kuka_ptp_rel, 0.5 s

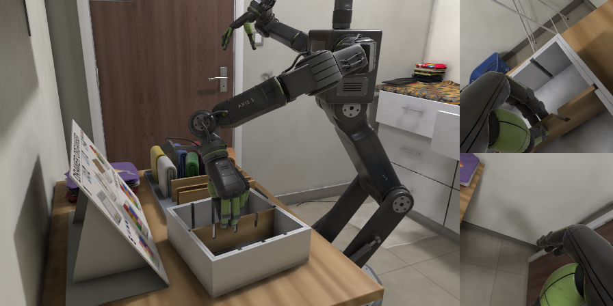R joints 118 56 -72 129 -88 101 -107, 364 -187 425, 0 0 -100, 100 0 0, 96, tips 15 -12 123, 21 106 124, 4 106 125, -13 107 122, -28 104 102. L joints 86 55 -116 55 72 -86 122, 467 598 83, -5 0 -100, 44 -90 -2, 1, tips 16 -38 124, 24 -55 125, 7 -55 126, -10 -43 56, -22 -42 51. Torso joints 459. Base. Camera 507 1311 488, -7 -94 -32, -100 7 0

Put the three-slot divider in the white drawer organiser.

R: PTP_REL {A1 -0.04, A2 -0.06, A3 -0.04, A4 -0.08, A5 -0.06, A6 -0.02, A7 -0.03}
L: PTP_REL {A1 -0.79, A2 -0.51, A3 0.13, A4 -0.91, A5 0.15, A6 0.56, A7 -0.09}
L: GRIP(0.0)
L: SET_thumb({thumb_x -1.4, thumb_y 11.8, thumb_z 4.4})
L: SET_index({index_x 1.6, index_y -5.8, index_z 2.4})
L: SET_middle({middle_x 0.3, middle_y -6.4, middle_z 3.2})
